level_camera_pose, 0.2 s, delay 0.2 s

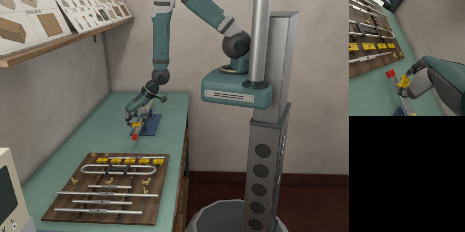R -181 510 1144, -5 98 18, -96 0 -28, 22, tips 15 21 124, 15 72 126, 6 45 63. Base. Camera 623, -1 39 92, 100 3 0
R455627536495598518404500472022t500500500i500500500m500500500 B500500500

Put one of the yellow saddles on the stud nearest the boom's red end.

R455632536492598520405499468007t501507499i501492498
